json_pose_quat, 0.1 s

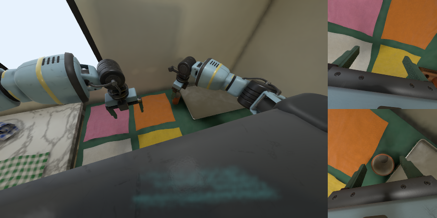R 566 -240 95, 14 13 -98, 68 -73 0, 84. L 429 52 189, 0 0 -100, 0 -100 0, 110. Base. Camera 114 -21 608, 56 -17 -81, -29 -96 0
{"right": {"position": [0.566, -0.240, 0.095], "rotation": [0.035, -0.926, -0.366, -0.087], "gripper": 0.084}, "left": {"position": [0.429, 0.052, 0.189], "rotation": [0.000, -1.000, 0.000, 0.000], "gripper": 0.110}, "base": [0.000, 0.000, 0.000]}

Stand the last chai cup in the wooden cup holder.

{"right": {"position": [0.566, -0.241, 0.073], "rotation": [0.035, -0.926, -0.365, -0.088]}, "left": {"position": [0.429, 0.052, 0.190]}}
